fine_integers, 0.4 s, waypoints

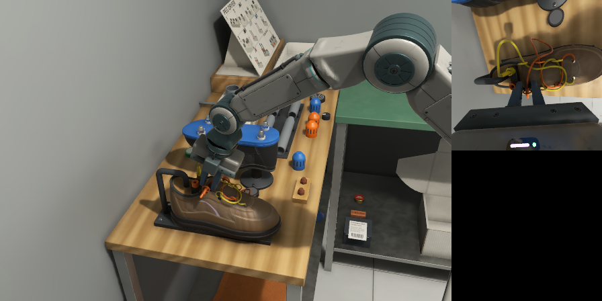R 711 100 152, 35 -1 -94, -92 -21 -34, 18. Camera 184 746 786, 49 -68 -55, -83 -55 -6
71147,9989,15158,-22525,18221,-4149,1804

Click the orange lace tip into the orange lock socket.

69949,11073,17726,-22902,18028,-4893,1804
